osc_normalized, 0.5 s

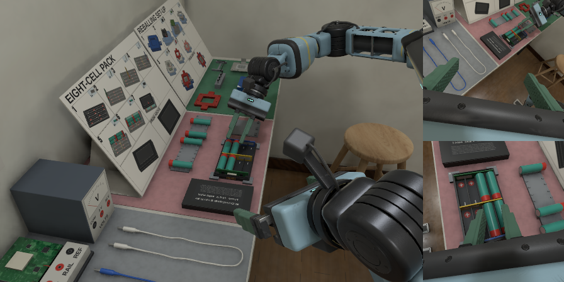R 589 -102 52, 27 67 -70, 96 -11 26, 27. L 460 350 272, 45 -67 -59, -79 -61 9, 110. Base. Camera 468 725 634, 18 -79 -58, -98 -21 -2

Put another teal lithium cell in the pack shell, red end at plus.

[0.189, -0.159, 0.064, 0.082, 0.082, -0.557, 0.51, 0.000, 0.000, 0.000, 0.000, 0.000, 0.000, -1.00, 0.000, 0.000, 0.000]
